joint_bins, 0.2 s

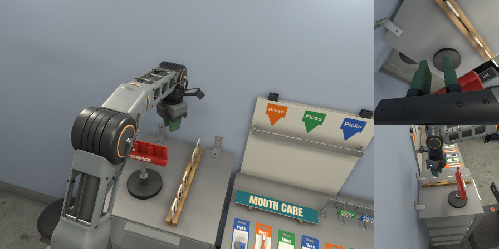R joints 7 29 75 0 76 32, 573 -65 202, 0 0 -100, -64 -77 0, 24. Torso joints 494. Camera -120 -255 805, 75 15 -64, 22 -97 3

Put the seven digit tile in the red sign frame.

136 155 100 127 131 76 64 128
